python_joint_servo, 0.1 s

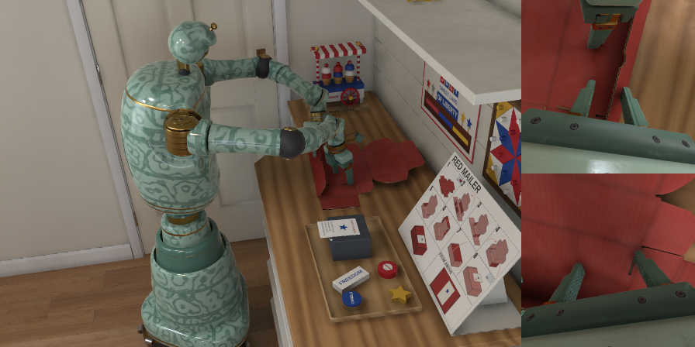R joints 95 15 -105 73 104 -75 58, 595 -56 16, 18 8 -98, 41 -91 0, 80. L joints 91 30 -95 86 118 -70 -18, 538 61 49, 0 -42 -91, -100 0 1, 41. Torso joints 278. Base. Camera 266 -1676 1072, 2 85 -53, 99 -7 -8
right.servo_j([1.660, 0.260, -1.829, 1.271, 1.819, -1.313, 1.014])
right.gripper.move(0.080)
left.servo_j([1.595, 0.517, -1.664, 1.505, 2.057, -1.227, -0.316])
left.gripper.move(0.041)
torso.move(0.278)
base.move(0.000, 0.000, 0.000)

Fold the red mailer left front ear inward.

right.servo_j([1.635, 0.258, -1.826, 1.252, 1.824, -1.299, 0.981])
left.servo_j([1.586, 0.504, -1.656, 1.466, 2.056, -1.225, -0.339])
left.gripper.move(0.040)
torso.move(0.277)
